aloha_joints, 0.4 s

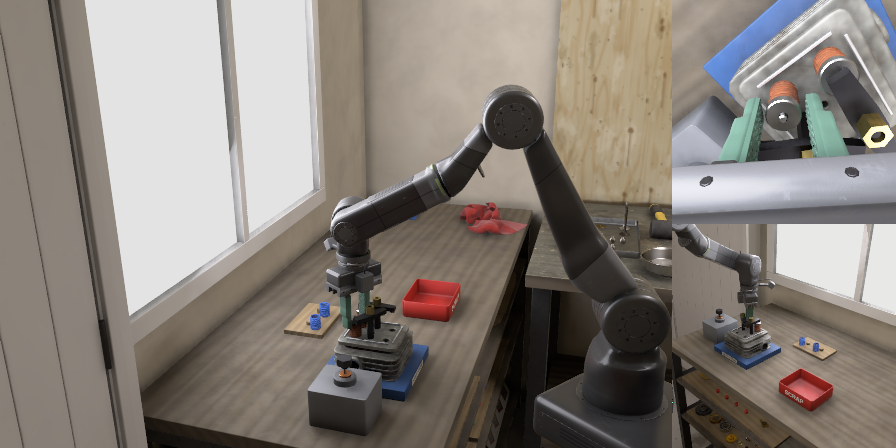R joints -47 39 79 0 62 44, 466 341 130, 0 0 -100, 5 -100 0, 34. Torso joints 438. Base. Camera -633 1105 785, 79 -52 -31, -56 -83 -4
[-0.820, 0.673, 1.380, 0.005, 1.087, 0.767, 0.31, 0.438, 0.000, 0.000, 0.000]

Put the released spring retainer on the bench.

[-0.820, 0.661, 1.372, 0.005, 1.107, 0.766, 0.30, 0.438, 0.000, 0.000, 0.000]
